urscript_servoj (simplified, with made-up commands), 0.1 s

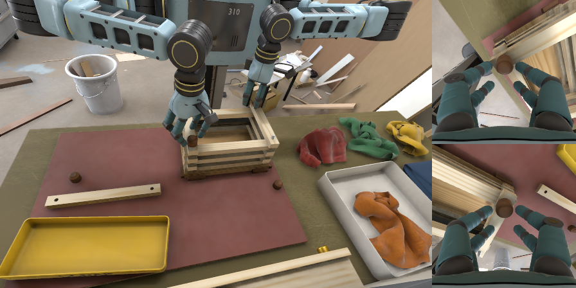R joints 105 41 -97 109 -79 89 -50, 434 -123 166, 0 0 -100, 47 -88 0, 33, tips 18 -25 131, 19 25 131, -19 24 131, -19 -24 131. L joints 110 42 -96 136 -75 85 64, 296 93 164, 0 0 -100, 88 -48 0, 34, tips 18 25 131, 19 -25 131, -19 -24 131, -19 24 131. Torso joints 663. Base. Camera 790 -162 551, -62 20 -76, 17 98 12
right: servoj([1.8256, 0.7107, -1.6882, 1.9072, -1.3786, 1.5539, -0.8748])
right: rq_move(179)
right: set_thumb([0.018, -0.025, 0.131])
right: set_index([0.019, 0.025, 0.131])
right: set_middle([-0.019, 0.024, 0.131])
right: set_ring([-0.019, -0.024, 0.131])
left: servoj([1.9124, 0.7269, -1.6688, 2.3735, -1.3008, 1.4819, 1.1189])
left: rq_move(178)
left: set_thumb([0.018, 0.025, 0.131])
left: set_index([0.019, -0.025, 0.131])
left: set_middle([-0.019, -0.024, 0.131])
left: set_ring([-0.019, 0.024, 0.131])
set_torso([0.663])
set_base([0.000, 0.000, 0.0000])

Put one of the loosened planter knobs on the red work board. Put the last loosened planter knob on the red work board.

right: servoj([1.8534, 0.6748, -1.7141, 1.8981, -1.3559, 1.5353, -0.2704])
right: rq_move(178)
right: set_ring([-0.019, -0.025, 0.131])
left: servoj([1.8750, 0.7662, -1.6271, 2.4159, -1.3107, 1.5134, 0.5483])
left: set_index([0.019, -0.026, 0.131])
